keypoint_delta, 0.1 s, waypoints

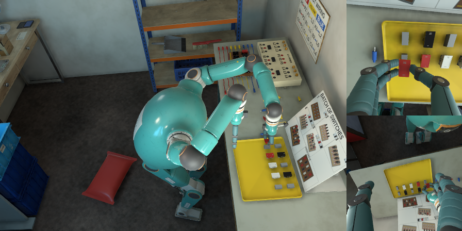R 150 1035 813, 0 100 0, 18 0 98, 126, tips 0 -75 146, 12 74 147, -12 74 147. L 351 1297 945, 0 100 0, 1 0 -100, 18, tips 0 18 144, 12 -17 146, -12 -17 146. Base. Camera 2188, -9 74 67, 99 12 0

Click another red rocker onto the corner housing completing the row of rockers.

R500500500 L502488500498499514498499484t500490496i500508497m500509497 B500500500
